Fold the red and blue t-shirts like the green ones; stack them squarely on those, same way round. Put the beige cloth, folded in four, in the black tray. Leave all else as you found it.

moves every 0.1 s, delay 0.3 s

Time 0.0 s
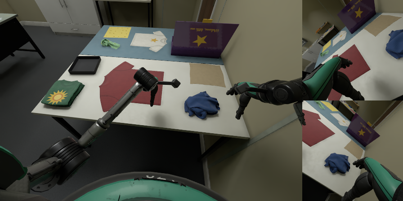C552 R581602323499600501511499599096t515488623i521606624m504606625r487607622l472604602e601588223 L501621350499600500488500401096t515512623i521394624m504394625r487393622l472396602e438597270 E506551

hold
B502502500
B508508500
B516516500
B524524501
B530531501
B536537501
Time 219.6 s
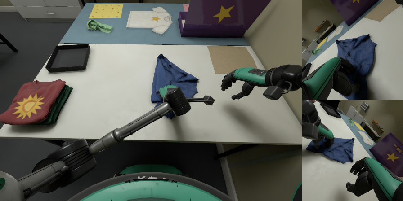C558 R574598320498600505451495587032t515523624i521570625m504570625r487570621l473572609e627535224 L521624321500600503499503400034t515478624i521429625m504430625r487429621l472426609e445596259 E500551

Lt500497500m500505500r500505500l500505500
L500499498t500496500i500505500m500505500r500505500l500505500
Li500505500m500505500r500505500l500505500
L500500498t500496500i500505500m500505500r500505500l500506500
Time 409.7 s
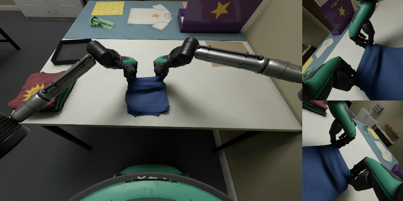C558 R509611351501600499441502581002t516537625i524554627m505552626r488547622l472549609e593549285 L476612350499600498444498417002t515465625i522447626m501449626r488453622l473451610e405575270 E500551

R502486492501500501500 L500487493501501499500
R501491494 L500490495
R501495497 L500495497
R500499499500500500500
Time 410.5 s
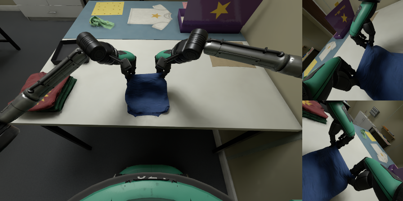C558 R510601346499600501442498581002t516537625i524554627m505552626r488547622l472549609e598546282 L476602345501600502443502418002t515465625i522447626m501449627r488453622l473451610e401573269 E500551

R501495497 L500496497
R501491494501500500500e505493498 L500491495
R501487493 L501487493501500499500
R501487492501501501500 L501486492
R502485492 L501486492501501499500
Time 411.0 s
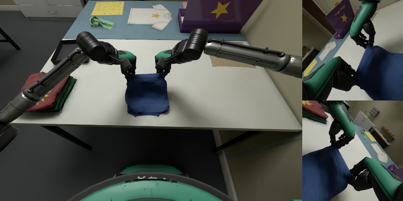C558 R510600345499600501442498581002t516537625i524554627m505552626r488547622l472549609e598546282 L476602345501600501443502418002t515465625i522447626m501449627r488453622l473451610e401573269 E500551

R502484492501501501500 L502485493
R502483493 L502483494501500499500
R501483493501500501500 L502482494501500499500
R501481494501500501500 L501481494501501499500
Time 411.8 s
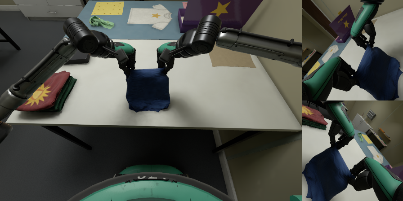C558 R511588340497600505443494582002t516537625i524554627m505552626r488547622l472549609e603541280 L478589340503600504443506418002t515465625i522447626m501449627r488453622l473451610e399571269 E500551

R503476503502500501500 L502475503501500499500
R503474505502500501500e503488499 L502475505502500499500
R503474507502500501500 L503474507502500499500
R503474509 L503474509502500499500
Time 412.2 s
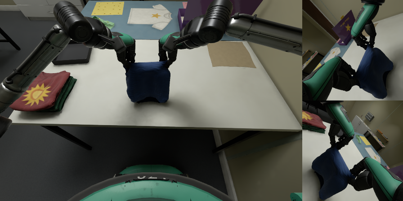C558 R512579339495600507443492582002t516537625i524554627m505552626r488547622l472549609e605538279 L479580340505600506442508419002t515465625i522447626m501449627r488453622l473451610e399569271 E500551

R503475510501500502500 L502475511501500499500
R503476511502500502500 L502476512502500498500
R503478512 L502478512
R503480513502500501500 L502481512502500499500
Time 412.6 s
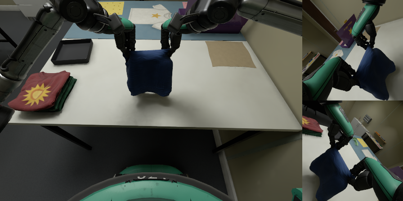C558 R513567343494599509443489582002t516537625i524554627m505553626r488547622l472549609e605533279 L480568344506599509442511419002t515465625i522447626m501449627r488453622l473451610e402564277 E500551

R503483513 L502483513502500499500
R503485514502500501500 L501485514
R502486515502500501500 L502486515502500499500
R502487517 L501487517
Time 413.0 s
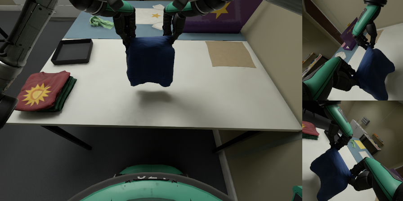C558 R514560348492599511444486581002t516537625i524554627m505553626r488547622l472549609e604531280 L481561348508599511443514419002t515465625i522447626m501449627r488453622l473451610e405562281 E500551

R502487518501500501500 L501487518502500499500
R501488519501500501500 L501489519501500498500
R501490519502500501500e494495505 L501490519
R502491519502500501500 L501491519502500499500
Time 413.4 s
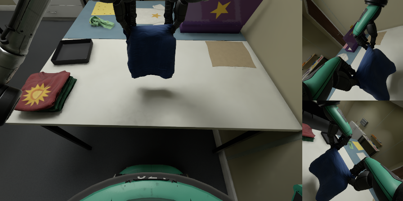C558 R515554354491599513444484581002t516537625i524554627m505553626r488547622l472549609e602530281 L481556355509599513443516420002t515465625i522447626m501449627r488453622l473451610e408559284 E500551

R502492518 L501492518
R502493518501500501500 L501493518502500499500
R501494518 L500493518
R501495517501500501500 L500495517
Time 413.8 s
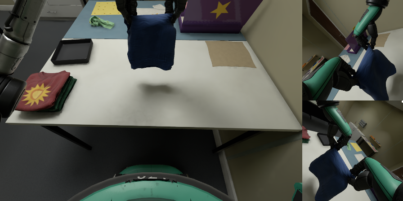C558 R515550362490598515444482581002t516537625i524554627m505553626r488547622l472549609e599528284 L482552362510598515443518420002t515465625i522447626m501449627r488453622l473451610e412556288 E500551

R501496516501500501500 L500496516501500499500
R501497515 L500497514
R501497513 L500496512
R500498507501500500500 L500498507501499500500
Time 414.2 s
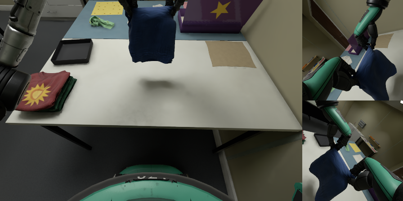C558 R516548370489598516444480581001t516537625i524554627m505553626r488547622l472549609e595528287 L483550371512598515443519420002t515465625i522447627m501449627r488453622l473451610e416553291 E500551

L500499503
L500499500501500500500
hold
hold
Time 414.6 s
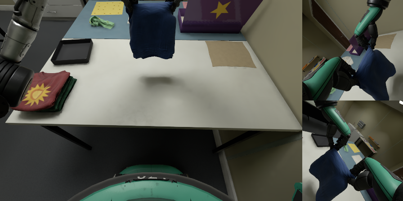C558 R516547374488598517444480580001t516537625i524554627m505553626r488547622l472549609e593528288 L483549374512598516444520420002t515465625i522447627m501449627r488453622l473451610e418551292 E500551

hold
hold
B500501500
B500505500
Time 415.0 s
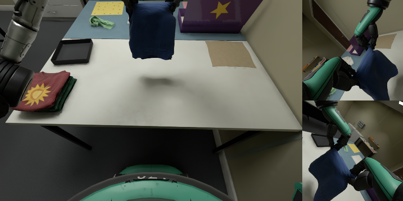C558 R516547374488598517444480580001t516537625i524554627m505553626r488547622l472549609e593528288 L483549374512598517443521420002t515465625i522447627m501449627r488453622l473451610e418551292 E500551

R500499500 B500512500
B501520500
B501528500
B502536500
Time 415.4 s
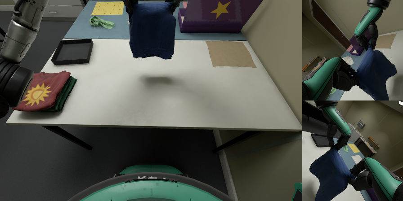C558 R516547374488598517444479580001t516537625i524554627m505553626r488547622l472549609e592528288 L483549374511598517443520420002t515465625i522447627m501449627r488453622l473451610e417551292 E500551

L497500500 B501543499
B502549499
B502554499
B502559500
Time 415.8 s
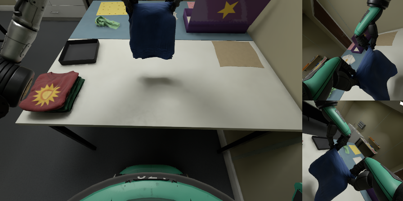C558 R516547374488598517444479580001t516537625i524554627m505553626r488547622l472549609e595528288 L483549374512598517443520420002t515465625i522447627m501449627r488453622l473451610e420551292 E500551

B502563499
B502566499
B503569499
B502571500
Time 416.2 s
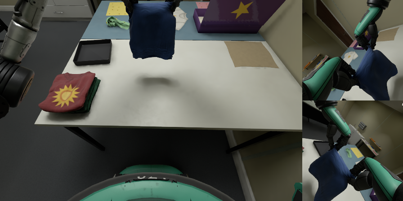C558 R516547374488598517444480580001t516537625i524554627m505553626r488547622l472549609e593528288 L483549374512598517443520420002t515465625i522447627m501449627r488453622l473451610e417552292 E500551

B503572499
B502571499
B503569499
B502567500
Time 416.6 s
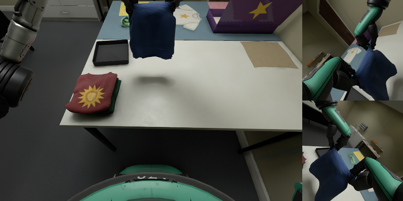C558 R516547374488598517444480580001t516537625i524554627m505553626r488547622l472549609e596528288 L483549374512598517443521420002t515465625i522447627m501449627r488453622l473451610e421552292 E500551

B502564500
B502561499
B502556499
B502550499
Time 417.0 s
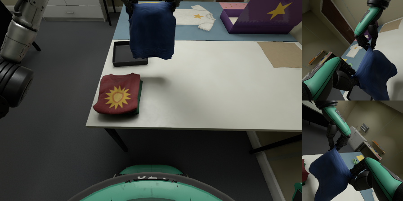C558 R516547374489598517444480580001t516537625i524554627m505553626r488547622l472549609e593528288 L483549374512598517443521420002t515465625i522447627m501449627r488453622l473451610e418552292 E500551

B501544500
B501537500
B501530500
B501522500
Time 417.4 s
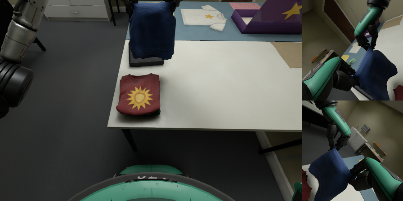C558 R516547374489598517444480580001t516537625i524554627m505553626r488547622l472549609e596528288 L483549374512598517443521420002t515465625i522447627m501449627r488453622l473451610e421552292 E500551

B501515500
hold
hold
hold
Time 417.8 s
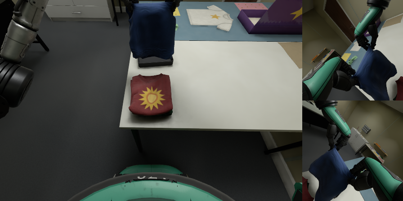C558 R516547374489598517444480580001t516537625i524554627m505553626r488547622l472549609e594528288 L483549374512598517443521420002t515465625i522447627m501449627r488453622l473451610e418552292 E500551

hold
hold
hold
hold
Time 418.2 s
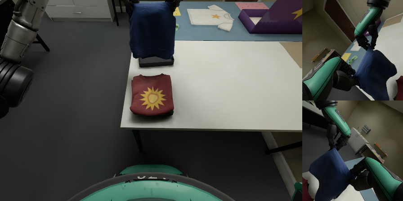C558 R516547374488598517444480580001t516537625i524554627m505553626r488547622l472549609e592528288 L483549374512598517443521420002t515465625i522447627m501449627r488453622l473451610e417552292 E500551

hold
hold
hold
hold
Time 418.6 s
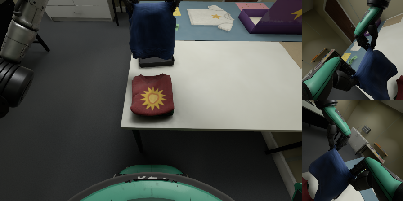C558 R516547374489598517444480580001t516537625i524554627m505553626r488547622l472549609e593528288 L483549374512598517443521420002t515465625i522447627m501449627r488453622l473451610e418552292 E500551

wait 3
R500502502 L500502502
R500505505 L500505505
R500508507 L500508506499500500500
R501509507499500499500 L500509506
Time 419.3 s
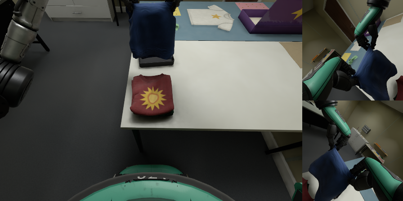C558 R516547374488598517444480580001t516537625i524554627m505553626r488547622l472549609e593528288 L483549374512598517443521420002t515465625i522447627m501449627r488453622l473451610e418552292 E500551

R501509507 L501509506499500501500
R501509506 L501509506
R500510506 L500509506
R500510506500499500500 L500511506500499500500
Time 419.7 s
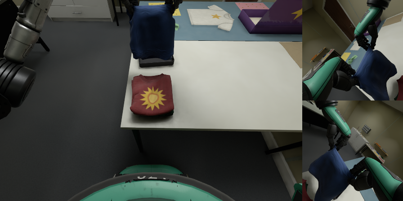C558 R516551376489598516444481581001t516537625i524554627m505553626r488547622l472549609e591529289 L483552377512598516443520420002t515465625i522447627m501449627r488453622l473451610e419552292 E500551

R500511505499499500500 L500512505
R501512504 L500513504499499501500
R501513503 L500513503
R500513502500500499500 L500513501
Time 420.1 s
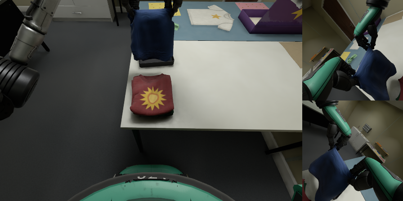C558 R516554379489598516444481580001t516537625i524554627m505553626r488547622l472549609e590531290 L483556379511598515443519420002t515465625i522447627m501449627r488453622l473451610e420553293 E500551

R500516500 L500515500
R500518499500500500500 L499518499
R500519499 L499519499501500499500
R500518499501500501500 L500518499
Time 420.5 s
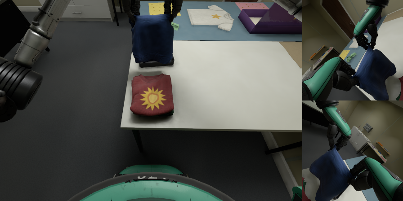C558 R516560380490598515443482580002t516537625i524554627m505553626r488547622l472549609e589533291 L483562380510598515444517419002t515465625i522447627m501449627r488453622l473451610e420555292 E500551

R501516498 L500514498
R501512497501500501500 L499511497501500499500
R501508495501500501500e507502495 L499506495502500499500
R500504492502500501500e509500494 L500504491502500499500
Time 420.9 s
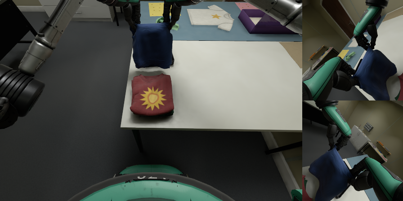C558 R516567380490598515443482580001t516537625i524554627m505553626r488547622l472549609e590536290 L483569380510598515444519419002t515465625i522447627m501449627r488453622l473451610e420559290 E500551

R500502487502500502500e512501492 L500502486502500499500
R500501483502500502500 L499502482502500498500
R501502479502500502500 L499501479502500498500
R500501477502500501500 L500501477502500498500
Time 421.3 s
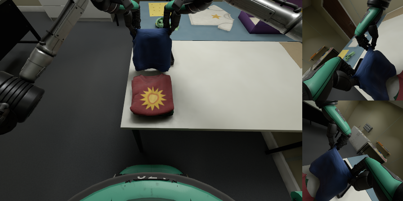C558 R516571378488598517444480580001t516537625i524554627m505553627r488547622l472549609e592538288 L483572378511598517444521420002t515465625i522447627m501449627r488453622l473451610e418562288 E500551

R501501475502500502500 L500502475502500498500
R500501474503500502500 L500502474502500499500
R501502473 L500502474502500499500
R500502474502500501500 L500502474502501498500
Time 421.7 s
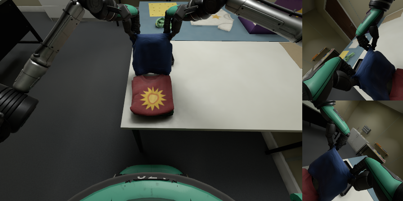C558 R516572371486597520444476580001t516537625i524555627m505553627r488547622l472549609e598539284 L483573370514597520445525420002t515465625i522447627m501449627r488453622l473451610e412566283 E500551

R501503476502499502500 L499503476502501498500
R500504478503499502500 L499504478502500498500
R500505479503500502500 L500505480503500498500
R500506479503500503500e511501487 L500507480503500498500
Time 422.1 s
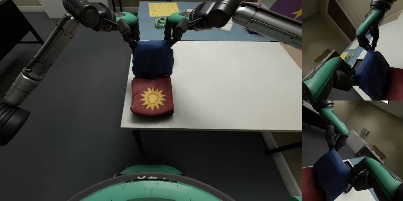C558 R516573359484596524445471579001t516537625i524555627m505553627r488547622l472549609e606541277 L483574359516596524445529422002t515465625i522447627m501449627r488453622l473451610e405571275 E500551

R501507480502500503500 L500508480503500498500
R501508480503500502500 L500508480503500498500e487504482
R500509480503500502500 L500508480503500498500
R500509480503500502500 L500509480503500498500
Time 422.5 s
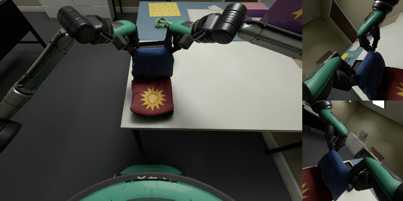C558 R516575352481594527446467577001t516537625i524555627m505553627r488547622l472549609e609542272 L483576352519594527446533423002t515464625i522447627m501449627r488453622l473451610e402573269 E500551

R501510481503499502500 L499510481503500498500
R500510482503499502500 L499510482503501497500
R501510482503500502500 L500510483
R500510482502500502500 L500510483502500498500
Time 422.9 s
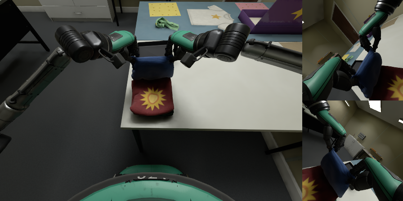C558 R516579344478592531447462576001t516537624i524555627m505553627r488547622l472549609e613544267 L483579344521592532447538424002t515464625i522447627m501449627r488453622l473451610e397575262 E500551

R500510483502500502500 L500510483503500498500
R500511484503500502500 L499511484503500498500
R501511485503500502500 L499512485503500498500
R501512485503500502500 L500512486503500498500
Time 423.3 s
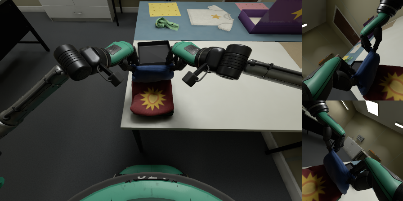C558 R516583336475590535448457574001t516538624i524555627m505553627r488547622l472549609e616547260 L483584336524590535448543426002t515464625i522447627m501449627r488453622l473451610e393577252 E500551

R501512486502500502500 L500512486502500498500
R500512486502500502500 L500511487502500498500
R500511487502500502500 L500511487502500498500
R500511487503499502500 L500511487503500498500
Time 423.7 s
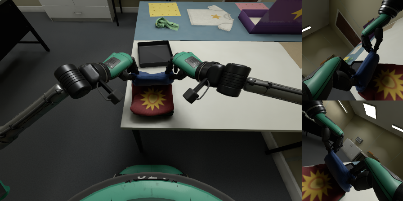C558 R516587331473588539449453572001t516538624i524555627m505553627r488547622l472549609e618549256 L483588331527588539450547428002t515464625i522446627m501449627r488453622l473451610e391578246 E500551

R500511488503499502500 L499511488
R500510488502500502500 L499511488502500499500
R501510489502500502500 L500510489502500498500
R501509489 L500509489502500498500
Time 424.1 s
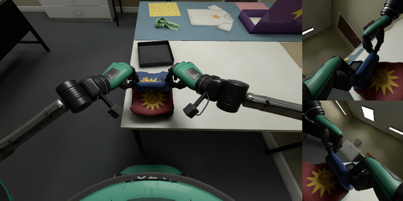C558 R516592326471586542450449570001t516538624i524555627m505553627r488547622l472549609e619551252 L483593326529586542451551429002t515464625i522446627m501449627r488453622l473451610e390579238 E500551

R501509489502500501500 L500509489502500499500
R500508489502500501500 L500508489502500499500
R500508490502500502500 L500508490502500499500
R500508491 L500508491502500499500
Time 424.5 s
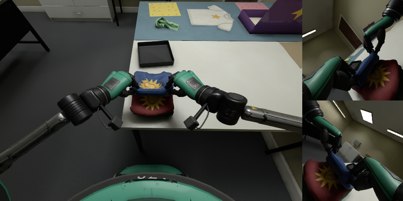C558 R516596321469584544451446569001t516538624i524555627m505553627r488547622l472549609e620553248 L483597321531584544452554431002t515464624i522446627m501449627r488453622l473451610e390580231 E500551

R500507491501500501500 L500508492502500499500
R500507492502500501500 L499507492
R500506492 L499506493501500499500
R500506493501500501500 L500505494501500499500
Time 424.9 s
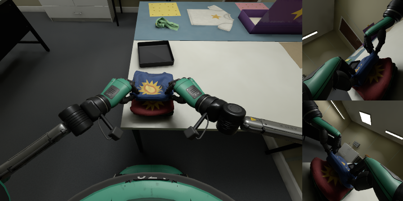C558 R516599318467582546453443568001t516538624i524555627m505553627r488547622l472549609e620555245 L483600317532583546453556432002t515464624i522446627m501449627r488453622l473451610e391581225 E500551

L500504496501500499500
hold
hold
hold
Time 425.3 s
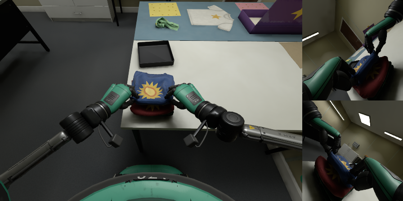C558 R516602314466581548453442567001t516538624i524555627m505553627r488547622l472549609e620556243 L483603315533581548453558433002t515464624i522446627m501449627r488453622l473451610e391581220 E500551

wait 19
R500500499
R500500498 L500500499
R500501497 L499500497
R500501497501500500500 L499500496
R500501496 L499501495501500499500
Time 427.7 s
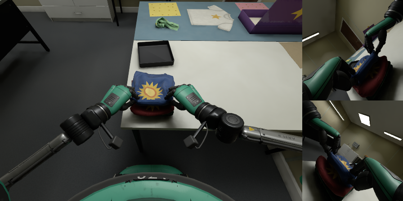C558 R516602314466581548454441566001t516538624i524555627m505553627r488547622l472549609e620557242 L483603314533581548454559433002t515464624i522446627m501449627r488453622l473451610e392582219 E500551

R500500495501500501500 L499501495
R500501495 L499501495
R500501495 L499501495
R500501495 L499501495
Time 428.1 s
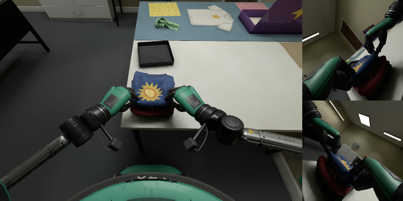C558 R516603313466581549454441566001t516538624i524555627m505553627r488547622l472549609e620557242 L483604313533581549454559434002t515464624i522446627m501449627r488453622l473451610e392581217 E500551

R500501496 L499501496
R500501497 L499501497501500499500
R500500498501499500500
L500500499500500500500
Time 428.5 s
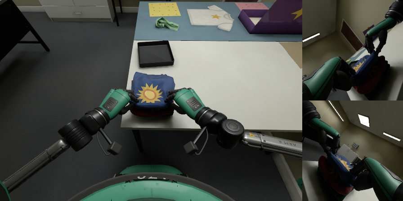C558 R516603311466580549454440566001t516538624i524555627m505553627r488547622l472549609e620557240 L482604311534580549454559434002t515464624i522446627m501449627r488453622l473451610e392581214 E500551

hold
R501500500
hold
hold
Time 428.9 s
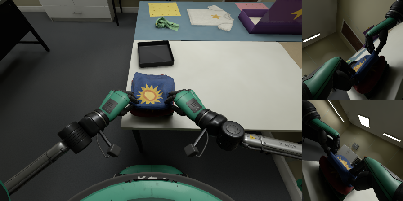C558 R516603310466580549454440565001t516538624i524555627m505553627r488547622l472549609e620557240 L482604310534580549454560434002t515464624i522446627m501449627r488453622l473451610e392581213 E500551

hold
L499500500
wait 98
Rt503531486i495479491m500488494 Lt503468485i497522490
R500499500t502520491i496488495m500496496r499506500l499506501 L500499500t502479492i498513495m503504496r499494500l499495500
Rt500499498i498506499m500510499r499515501l499516501 Lt500499498i499494500m502491499r498483502l498486501
Rt500486500i499513499m500515499r500518500l500523500 Lt500511500i499486499m502483499r500480500l498480500
Rt500484500i499514498m500515499l501517499 Lt499514500i499485499m502485499r501487499l500482500
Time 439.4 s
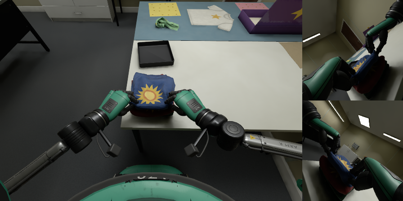C558 R516603310466580549454440565001t515538624i523556627m504553627r487548622l472550609e621557240 L482604310534580549454560434002t515464624i522446627m502448627r487452622l473450610e392581213 E500551

Rt500485501i499512498r501508499l501508499 Lt499515500i500486498m501488499r501493498l502490499
Rt500494501i499504500m500504500r500506499l501502499 Lt500506500i500495499m501496500r500495499l502496499
Rt500499500m500501500r500504500 Lt500501500i500500499m500499500
Li500502500l500499500
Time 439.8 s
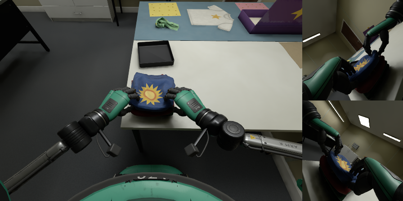C558 R516603310465580549454440565031t515524624i521570625m504569625r487566622l472572609e621557240 L482604310534580549454560434031t515476624i521430626m504431625r487433621l472429610e392581214 E500551

R500499500 L500499500
Rt500501500
R500498500 L500498500t500499500r501502500l500502500
Lt500494500i500502500m500502500r501505500l500505500
R500498500 L500498500t501490498i500504499m500503499
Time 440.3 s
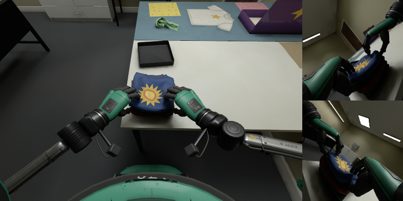C558 R516603310465580549454440565032t515523624i521570626m504570625r487570622l472572609e621557240 L482604310534580549454560434032t515477624i521430625m504430625r487429621l473427609e392581214 E500551

Li500504499r500504500l500504500
R500498500 L500498500t500496499i500503500m500502500r500503500l500503500
L499498499t500501500i500500501
R504498498 L496499498t499503501
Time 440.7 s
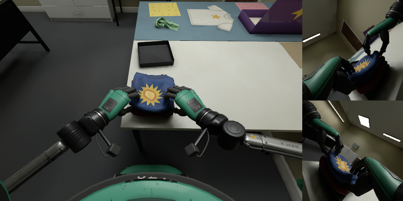C558 R516603310465580549454440565032t515524624i521570626m504570625r487570622l472572609e621556240 L482604310534580549454560434023t516470623i521433625m504432625r488434621l472432609e392580214 E500551

R507499497 L493499497500501500500r500502500l500502500
R510499497500499500500 L490499497t500502501
R512499498 L488498497500501500500
R514498498499499500500 L487499498500501500500t500501501m500501500
